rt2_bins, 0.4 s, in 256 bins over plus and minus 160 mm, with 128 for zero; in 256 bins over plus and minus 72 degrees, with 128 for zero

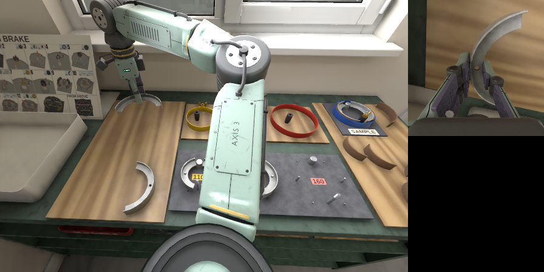R 743 254 120, 1 0 -100, -96 -27 -1, 19. Base. Camera 235 3 489, 67 3 -74, 4 -100 0

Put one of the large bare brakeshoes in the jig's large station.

0 89 49 128 128 128 155 255 128 128 128
